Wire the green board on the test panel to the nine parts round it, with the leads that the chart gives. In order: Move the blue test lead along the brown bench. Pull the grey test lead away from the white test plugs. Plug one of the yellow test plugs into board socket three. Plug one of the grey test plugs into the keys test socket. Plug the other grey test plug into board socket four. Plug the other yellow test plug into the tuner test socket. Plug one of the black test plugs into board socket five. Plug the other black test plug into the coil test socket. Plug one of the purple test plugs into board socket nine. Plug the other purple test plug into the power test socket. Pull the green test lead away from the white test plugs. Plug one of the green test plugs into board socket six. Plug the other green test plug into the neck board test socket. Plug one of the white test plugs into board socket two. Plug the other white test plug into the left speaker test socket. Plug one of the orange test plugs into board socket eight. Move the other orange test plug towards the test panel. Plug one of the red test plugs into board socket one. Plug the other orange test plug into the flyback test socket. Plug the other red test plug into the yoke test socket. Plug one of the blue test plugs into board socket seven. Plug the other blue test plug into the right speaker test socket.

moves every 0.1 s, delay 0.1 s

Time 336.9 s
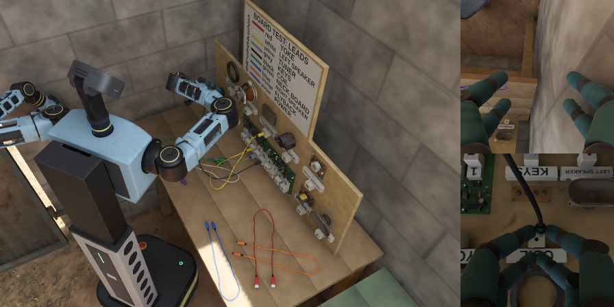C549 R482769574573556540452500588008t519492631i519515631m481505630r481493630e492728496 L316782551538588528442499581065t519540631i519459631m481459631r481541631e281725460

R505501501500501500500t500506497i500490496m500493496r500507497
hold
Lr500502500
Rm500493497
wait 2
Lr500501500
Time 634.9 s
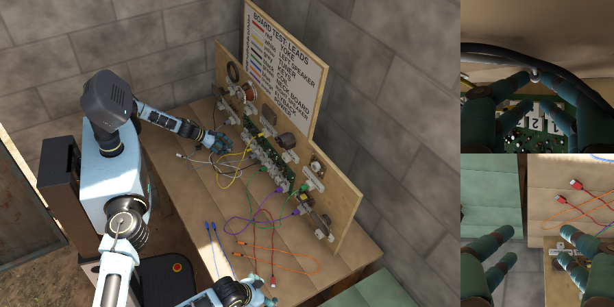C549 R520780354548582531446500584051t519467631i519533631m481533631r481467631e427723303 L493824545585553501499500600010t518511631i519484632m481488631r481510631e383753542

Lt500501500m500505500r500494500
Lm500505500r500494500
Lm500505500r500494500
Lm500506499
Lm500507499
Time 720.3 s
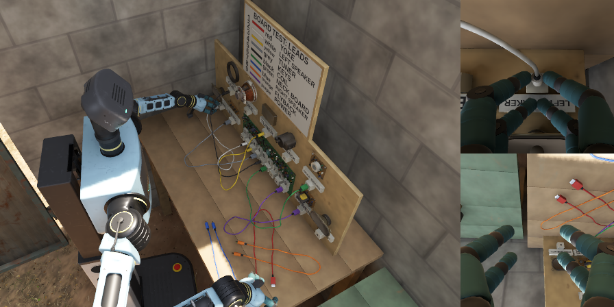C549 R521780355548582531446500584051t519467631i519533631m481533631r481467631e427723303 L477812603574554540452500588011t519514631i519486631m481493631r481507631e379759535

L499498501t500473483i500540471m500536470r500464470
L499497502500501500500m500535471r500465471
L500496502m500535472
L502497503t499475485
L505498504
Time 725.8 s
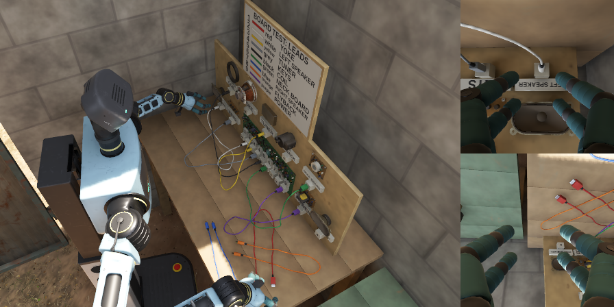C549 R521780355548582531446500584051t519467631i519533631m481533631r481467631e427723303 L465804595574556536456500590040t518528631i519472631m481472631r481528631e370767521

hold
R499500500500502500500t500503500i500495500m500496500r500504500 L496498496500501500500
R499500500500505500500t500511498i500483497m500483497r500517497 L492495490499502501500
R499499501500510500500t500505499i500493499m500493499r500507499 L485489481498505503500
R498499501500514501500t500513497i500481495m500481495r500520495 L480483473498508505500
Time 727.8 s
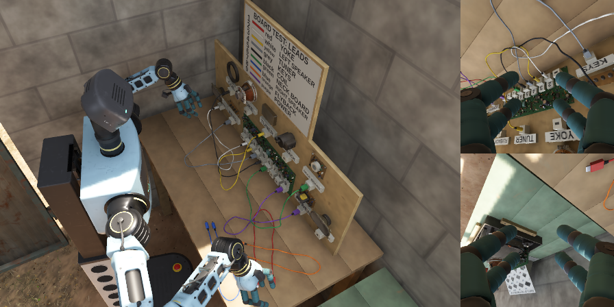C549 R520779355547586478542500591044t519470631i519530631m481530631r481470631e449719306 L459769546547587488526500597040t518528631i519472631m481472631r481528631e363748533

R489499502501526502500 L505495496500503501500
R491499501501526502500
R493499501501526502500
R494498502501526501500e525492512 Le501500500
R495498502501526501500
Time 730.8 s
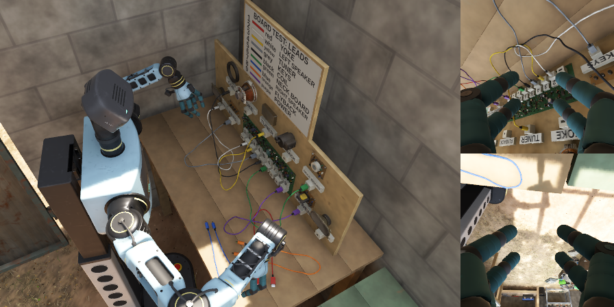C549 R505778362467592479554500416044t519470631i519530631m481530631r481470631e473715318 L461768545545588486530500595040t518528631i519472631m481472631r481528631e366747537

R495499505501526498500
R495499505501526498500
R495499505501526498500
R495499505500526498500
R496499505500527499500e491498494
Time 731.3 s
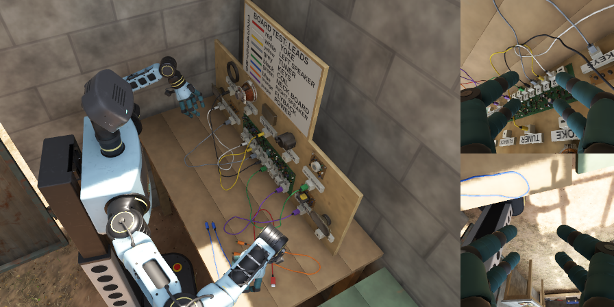C549 R504777365465593492522500402044t519470631i519530631m481530631r481470631e470716316 L461768545545588486530500595040t518528631i519472631m481472631r481528631e366747537

R496499506500527499500
R496499506500526498500
R496499506500526498500
R496498506500525498500
R497499505500524499500
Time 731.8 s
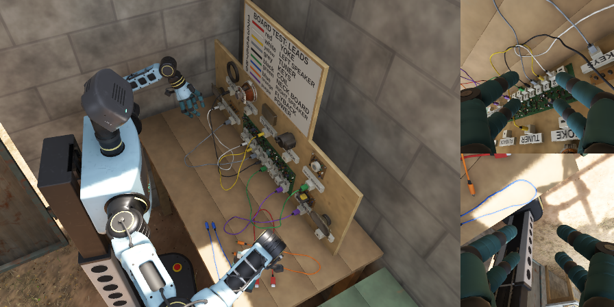C549 R503777368466594504486500401044t519470631i519530631m481530631r481470631e466716314 L461768545545588486530500595040t518528631i519472631m481472631r481528631e366746537

R497499504500521499500
R498499503500515499500
hold
hold
hold
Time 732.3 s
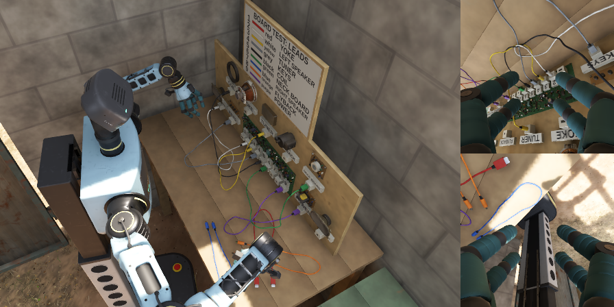C549 R502777369469595511464500407044t519470631i519530631m481530631r481470631e463716312 L461768545545588486530500595040t518528631i519472631m481472631r481528631e366746537

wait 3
R498500499
R498500498
hold
R499500498
hold
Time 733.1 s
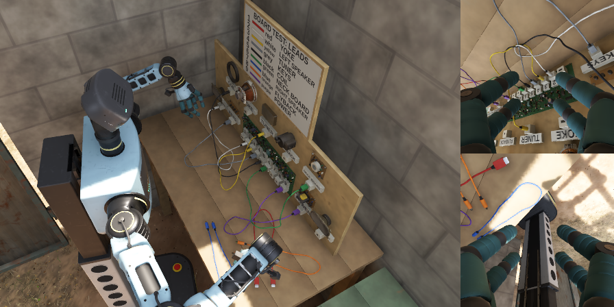C549 R502777369469595512464500407044t519470631i519530631m481530631r481470631e463716311 L461768545545588486530500595040t518528631i519472631m481472631r481528631e366746537

hold
hold
R499500500500502500500
R499500501500504500500
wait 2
R499499500
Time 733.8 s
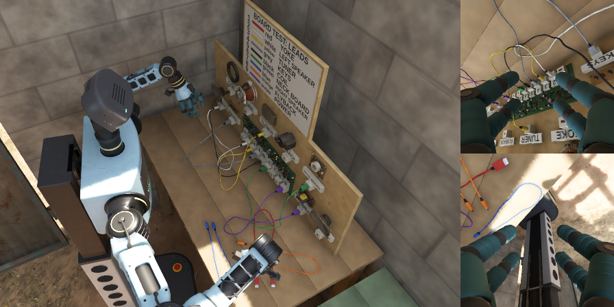C549 R502777369470594512461500408044t519470631i519530631m481530631r481470631e462717311 L461768545545588486530500595040t518528631i519472631m481472631r481528631e366746537

hold
hold
B501502505
B505509518
B511519536
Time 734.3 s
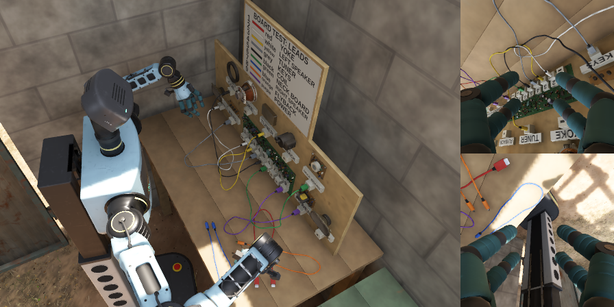C549 R503777370470594513462500408044t519470631i519530631m481530631r481470631e463717312 L460767546545588487529500596040t518528631i519472631m481472631r481528631e366746537

B516527551
B518532560
B518533562
B516530556
B512522543
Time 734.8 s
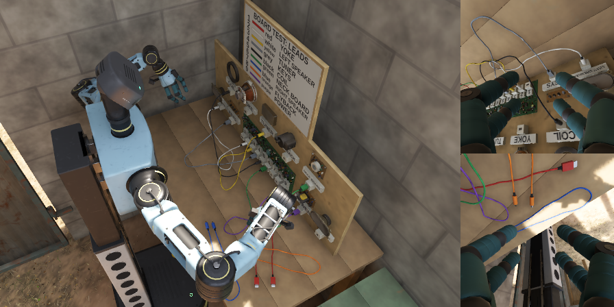C549 R516777410468594506480499402044t519470631i519530631m481530631r481470631e486716340 L440768573547588495510500600040t518528631i519472631m481472631r481528631e350746544

L498497495 B507512525
hold
hold
hold
hold
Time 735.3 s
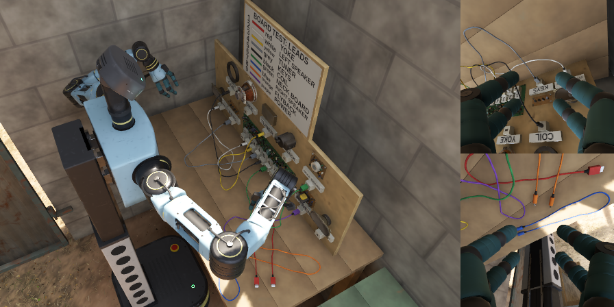C549 R518777420467594504486500401044t519470631i519530631m481530631r481470631e495717354 L431767579547588499503500600040t518528631i519472631m481472631r481528631e342746546

hold
hold
hold
hold
R499500498
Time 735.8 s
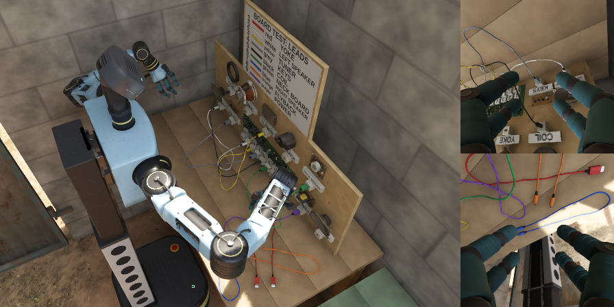C549 R518777421468594504486500401044t519470631i519530631m481530631r481470631e495716354 L431768580547588498503500600040t518528631i519472631m481472631r481528631e342746546

hold
hold
R499500500 L499500500
R499504500e500505500 L499504499e500505500
R499513499e500513500 L499513499e500513500
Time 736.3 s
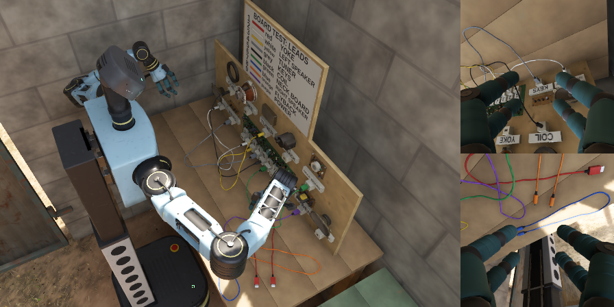C549 R518777421467594504486500401044t519470631i519530631m481530631r481470631e495717354 L432768580547588498503500600040t518528631i519472631m481472631r481528631e342746546

R499522499e500521500 L499522499e500522500
R500530499e500528500 L499530500e500528499
R500532500e500529500 L499532500e499529499
R499530500e500530500 L499530499e500529500
R499522499e500527500 L499523499e500526501
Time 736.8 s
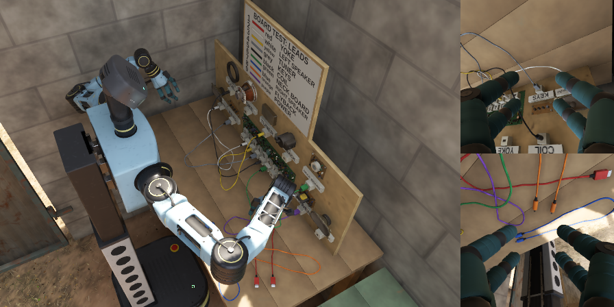C549 R518787421467594504486500401044t519470631i519530631m481530631r481470631e495724354 L432777580547588498503500600040t518528631i519472631m481472631r481528631e342754546

R499513499 Le501518502
hold
hold
hold
hold
R499504500
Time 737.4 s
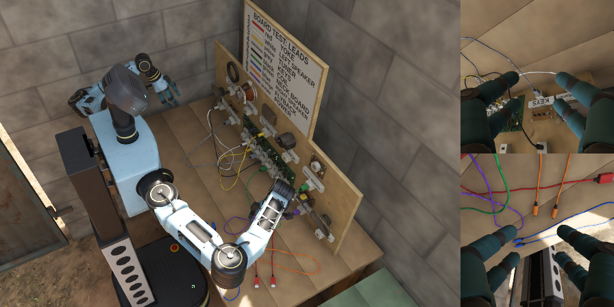C549 R518791421468594504486500401044t519470631i519530631m481530631r481470631e495731354 L432782579547588498503500600040t518528631i519472631m481472631r481528631e342760546

R498509500
R498519500
R497527500
R497533499
R497535499
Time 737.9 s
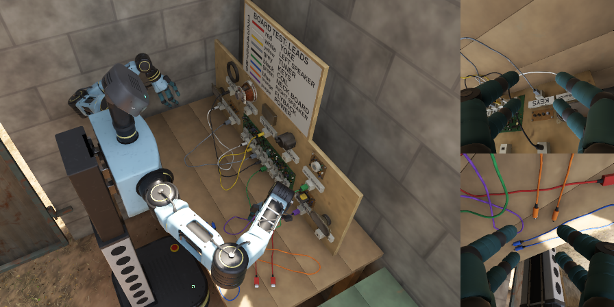C549 R518795421467594504486500401044t519470631i519530631m481530631r481470631e495732355 L431782579547588498503500600040t518528631i519472631m481472631r481528631e342760546

R497530500
R498523500
hold
R499506499
R499502499
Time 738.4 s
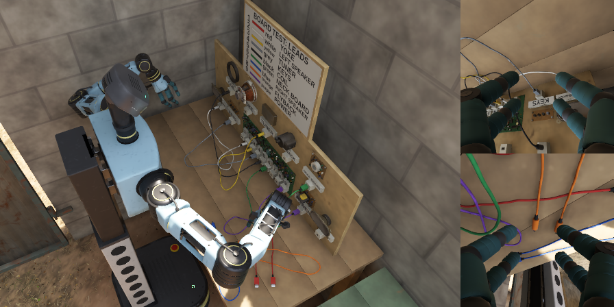C549 R517807421467594504486500401044t519470631i519530631m481530631r481470631e497734356 L432782579547588498503500600040t518528631i519472631m481472631r481528631e342760546

hold
hold
R498500500501501501500t500506500i500494500m500494500r500506500
R496499500501501504500t500503499i500496499m500496499r500504499
R492499499501502508500t500512497i500482496m500481495r500519495
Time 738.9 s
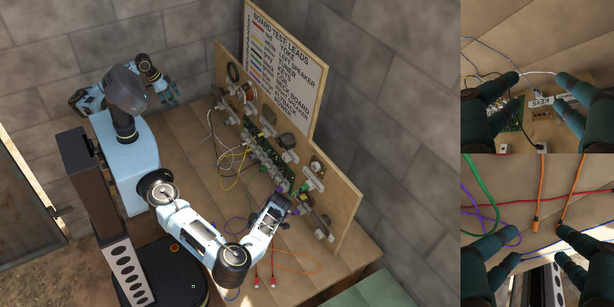C549 R517808421467594505486500401039t519473631i519528631m481528631r481472631e496734356 L432782579547588498503500600040t518528631i519472631m481472631r481528631e342760546

R489499499502502513500t500505500i500496500m500495500r500505500
R485499498503503517500i500497501m500497501r500503501
R483499498504503521500t500501502i500501502m500501502r500499502
R481499498504503523500t500507498i500489497m500489497r500511497
R481500498504504524500t500518493i500473488m500473488r500527488e507504508
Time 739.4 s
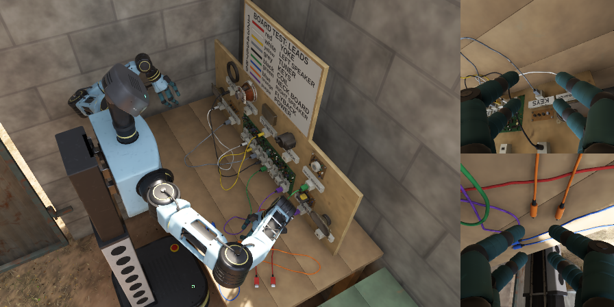C549 R511807421449586509483500402025t519479631i519520631m481520631r481480631e497735356 L432782579547588498503500600040t518528631i519472631m481472631r481528631e342760546

R483503499505504523500t500505499i500494498m500493498r500507498e508503509
R486509500505504522500t500495502i500509503m500509503r500491503e510505512
R491518503505503521500t500490504i500515506e514512519
R497527505504503519500
R502534507504503516500
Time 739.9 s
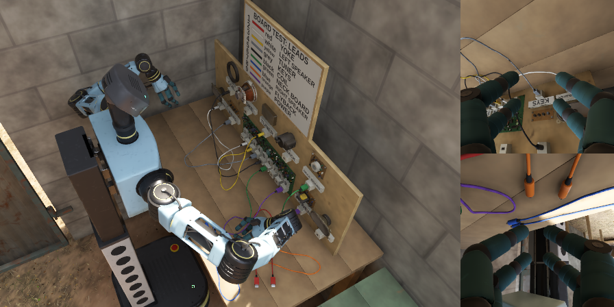C549 R505810421426565517478500402018t519482630i519516630m481516630r481484630e500737361 L431782579547588498503500600040t518528631i519472631m481472631r481528631e342760546

R504537507503502512500
R503534506502502507500
R501527504501501504500
R499518502
R499511501
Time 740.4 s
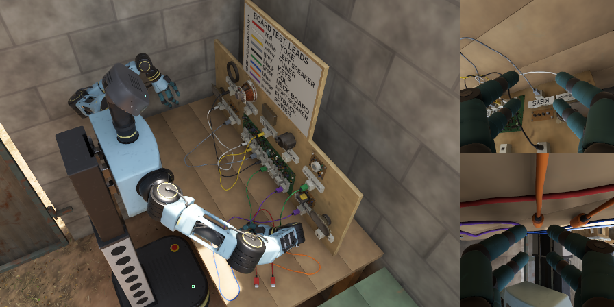C549 R506822424418553521476500403022t519481631i519519631m481519631r481481631e506746371 L432782580547588498503500600040t518528631i519472631m481472631r481528631e342760546

R499506500
hold
hold
hold
R499501499t500504500i500496500m500496500r500504500
R499503499
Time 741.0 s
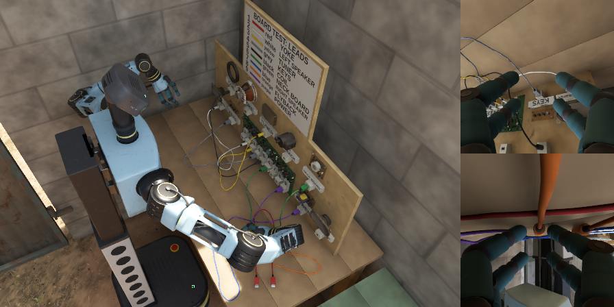C549 R506824424418553521476500403022t519481631i519519631m481519631r481481631e507747373 L431782580547588498503500600040t518528631i519472631m481472631r481528631e342760546

Rt500505500m500496500r500504500
Rt500505500i500495500m500496500r500504500
Rt500505500m500496500r500504500
Rt500505500i500495500m500496500r500504500
Rt500505500i500494500m500496500r500504500
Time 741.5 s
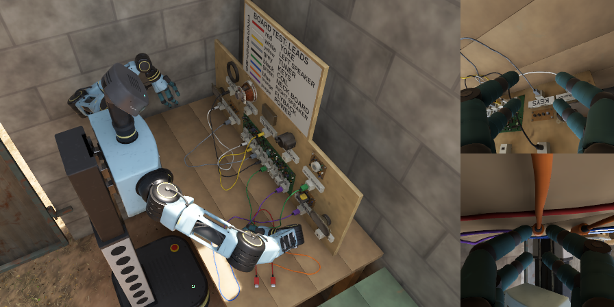C549 R506824424418553520476500403014t518488631i519517631m481513631r481487631e507747373 L431782580547588498503500600040t518528631i519472631m481472631r481528631e342760546

Rt500505500m500496500r500504500
Rt500501500i500494499m500496500r500504500
Ri500498499m500496500r500504500
Rm500496500r500504500
Rt500503499i500495498m500499499r500501499
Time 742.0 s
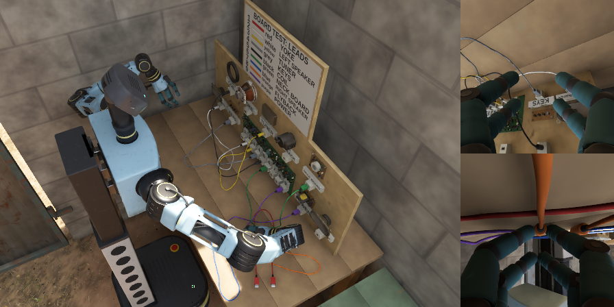C549 R506824424418553520476499403011t518490631i519517632m481508631r481492631e507747373 L431782579547588498503500600040t518528631i519472631m481472631r481528631e342760546

Rt500506498i500490497m500494497r500505497
Rt500506498i500489497m500493497r500507497
R499501500m500494497r500506497
R499499500i500489497
R499497500
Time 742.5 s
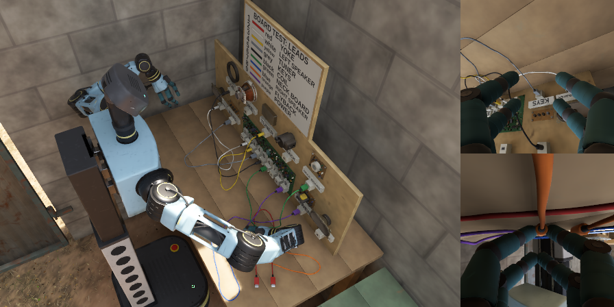C549 R506824424418553520476499403009t518492631i519517631m481506630r481494630e507747373 L431782579547588498503500600040t518528631i519472631m481472631r481528631e342760546

R497494499
R494490497i500491497m500496498r500504498
R491485496501499499500t500503499i500493498m500498499r500502499
R487480494500498499500
R484477493500497498500
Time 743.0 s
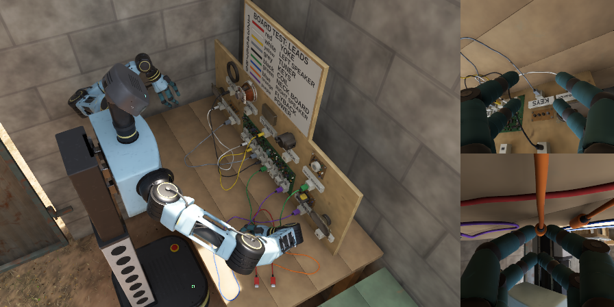C549 R505821423418554520476500403009t518492631i519516631m481507630r481493630e506746370 L432782580547588498503500600040t518528631i519472631m481472631r481528631e342760546

R483476492
R484478493500497498500
R487482494
R490487496500498499500t500504498i500492497m500496498r500504498
Rt500505498i500491497m500495498r500505498
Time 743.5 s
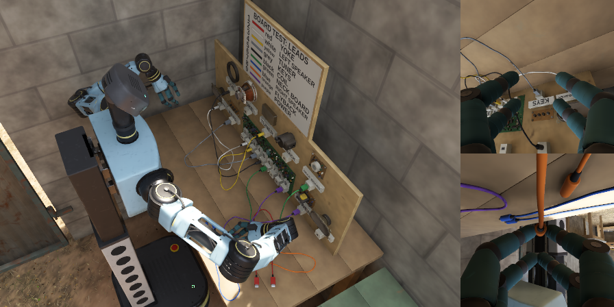C549 R499814421419556518479501402009t518491631i519516631m481507630r481493630e502741363 L431782579547588498503500600040t518528631i519472631m481472631r481528631e342760546

Rt500504498i500493498m500497499r500503499
hold
hold
hold
hold
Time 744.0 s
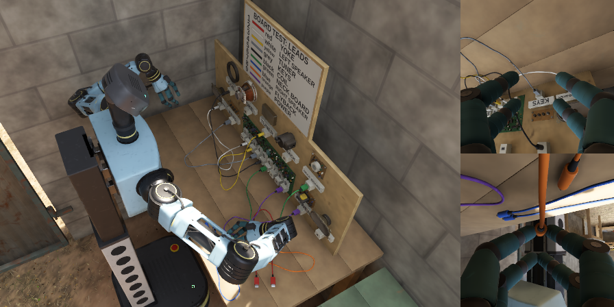C549 R498812420419556517480501402009t518492631i519516631m481507630r481493630e501740361 L432782579547588498503500600040t518528631i519472631m481472631r481528631e342760546

hold
R497499500500498500500
R495497500500495500500
R491495501500490499500
R488493502500486498500
R484491504500481498500e508496510
R481489505500478498500e510495513
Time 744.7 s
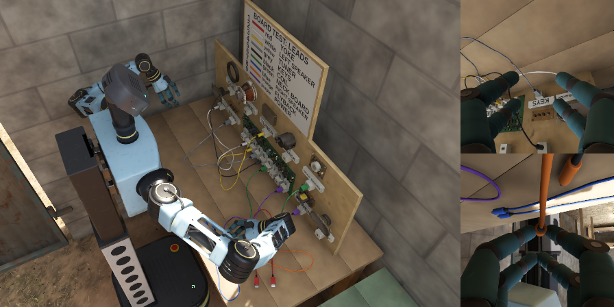C549 R497811420418557512486501401009t518492631i519516632m481507630r481493630e501740362 L432782579547588498503500600040t518528631i519472631m481472631r481528631e342760546

R478488505500476498500
R477488505500475498500
R478488505500474498500
R479489505500474498500
R483490505501474498500
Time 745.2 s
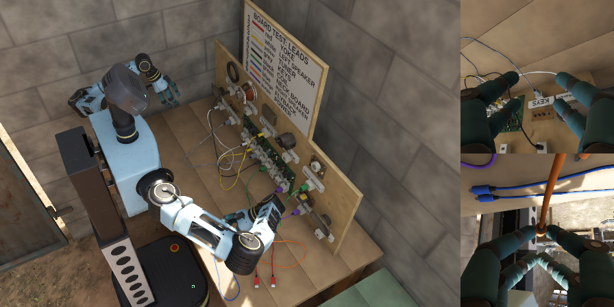C549 R489807422420559487516501401009t518492631i519516632m481507630r481493630e505739368 L432782580547588498503500600040t518528631i519472631m481472631r481528631e342760546

R487492506501475498500
R492495506501475499500
R496498507500475500500
R499499507500474500500e514499536
R501500508500474500500e512500535
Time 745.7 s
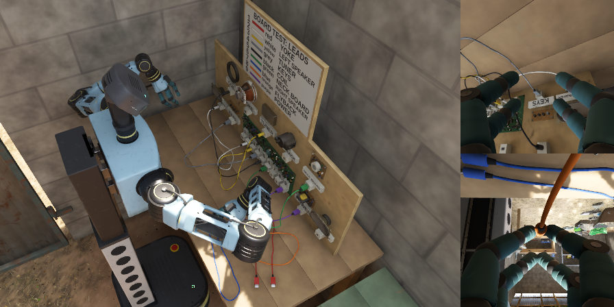C549 R484804424432561459552500414009t518492631i519516632m481507630r481493630e510739377 L431782580547588498503500600040t518528631i519472631m481472631r481528631e342760546

R503500508500474500500e510500534
R503500508500474500500e509498535
R503500507501474500500e508493536
R503500507501474500500e507490536
R503500508501474500500e505490537
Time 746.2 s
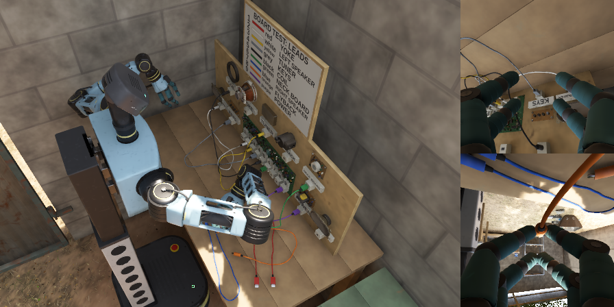C549 R485804427450561438578501438009t518492631i519516632m481507630r481493630e515739391 L431782580547588498503500600040t518528631i519472631m481472631r481528631e342760546

R504501508500475500500e504486537
R506501507500475500500e502488535
R508501507500475500500
R510500507500474499500e499492530
R511500507500474499500e498488532
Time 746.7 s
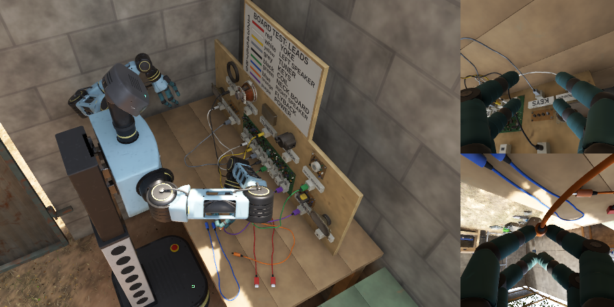C549 R488804430474561425595501468009t518492631i519516632m481507630r481493630e516734405 L431782580547588498503500600040t518528631i519472631m481472631r481528631e342760546

R512501507500474500500e497487530
R513501507500474500500e496488528
R513501508500474500500e496494523
R513501508500474500500e496496520
R513501507500474500500t500503499e496497517
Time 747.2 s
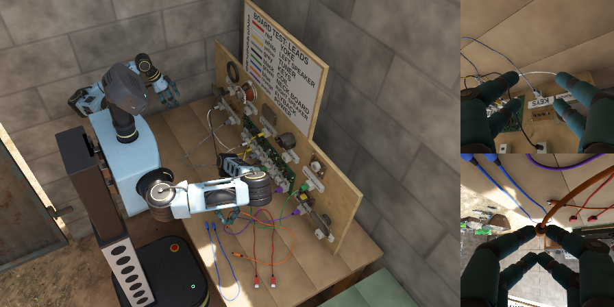C549 R493805433501561421600501502009t518492631i519516632m481507630r481493630e515730416 L431782580547588498503500600040t518528631i519472631m481472631r481528631e342760546

R514501507500474499500e496495516
R513501508500474499500e496494515
R513501509500474499500
R513501511500474500500
R513500513499474500500
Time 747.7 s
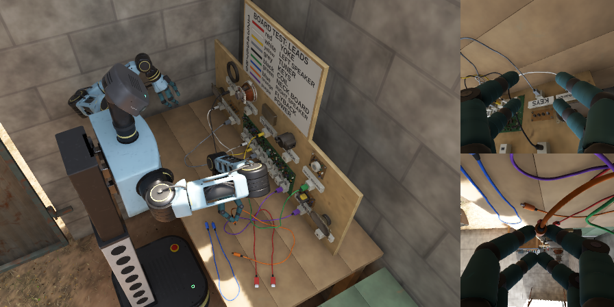C549 R499805436526560425594500533009t518492631i519516632m481507630r481493630e514729422 L431782580547588498503500600040t518528631i519472631m481472631r481528631e342760546

R513500515499474499500
R512500517499474499500
R512500518500474499500
R512500519500474499500
R512499519500474499500
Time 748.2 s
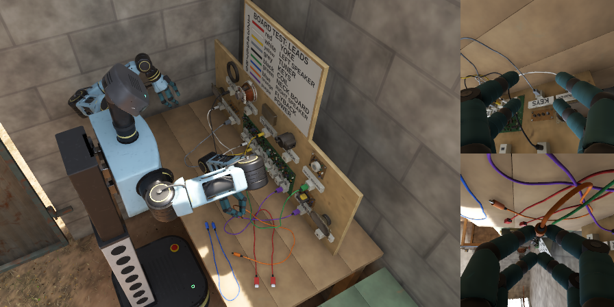C549 R505806442551559438577501564009t518491631i519516632m481507630r481493630e512726428 L431782580547588498503500600040t518528631i519472631m481472631r481528631e342760546

R512500519500474499500
R512500519500474499500e495487509
R512500519500474499500
R513500519500474499500
R513500520500474499500e498490501
